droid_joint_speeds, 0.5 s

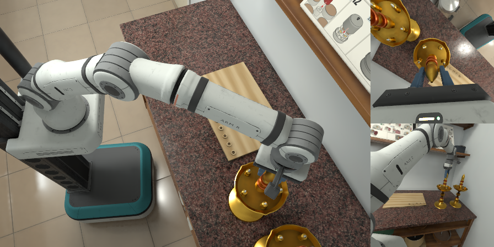R joints 27 49 51 0 81 -88, 678 -320 341, -1 0 -100, -87 49 1, 38. Torso joints 605. Base. Camera 456 -515 1060, 2 45 -89, 100 -8 -2

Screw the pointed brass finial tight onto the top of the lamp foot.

[0.00, 0.00, 0.01, 0.01, -0.01, -2.06, 0.66, 0.000, 0.000, 0.000, 0.000]
